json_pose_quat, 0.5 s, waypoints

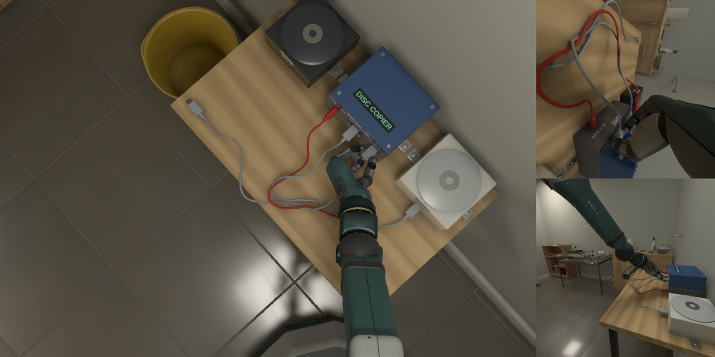R -150 -656 93, -70 -41 -58, 55 -83 -8, 4, tips 17 33 124, 16 60 125, 6 45 63. Base. Camera 76 -536 1373, -3 -9 -100, -97 22 1
{"arm": {"position": [-0.150, -0.656, 0.093], "rotation": [0.098, 0.846, 0.273, -0.448], "gripper": 0.004, "thumb": [0.017, 0.033, 0.124], "index": [0.016, 0.060, 0.125], "middle": [0.006, 0.045, 0.063]}, "base": [0.000, 0.000, 0.000]}

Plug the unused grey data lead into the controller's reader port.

{"arm": {"position": [-0.145, -0.653, 0.093], "rotation": [0.111, 0.877, 0.231, -0.406], "gripper": 0.000, "thumb": [0.017, 0.061, 0.112], "index": [0.021, 0.031, 0.111], "middle": [0.006, 0.044, 0.063]}, "base": [0.000, 0.000, -0.002]}
